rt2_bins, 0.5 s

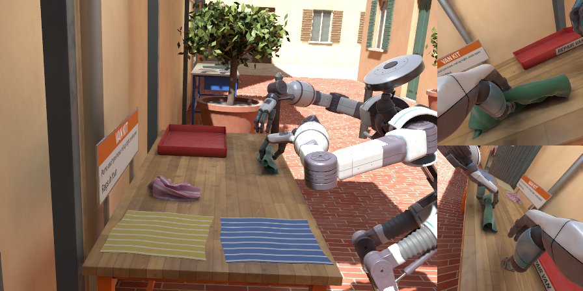R 659 -339 963, 10 14 -99, 55 82 17, 59, tips 21 18 153, 30 98 155, 6 98 155. L 658 -67 886, 30 -15 -94, -95 -6 -29, 7, tips 21 -47 151, 30 -74 154, 6 -74 153. Base. Camera 881 1900 1459, 0 -97 -26, -100 -2 4

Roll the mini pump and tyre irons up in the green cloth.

0 128 128 128 128 128 128 127 128 128 128 128 128 128 128 128 128 130 129 127 132 153 124 220 126 149 135 128 114 133 128 119 131 128 128 128
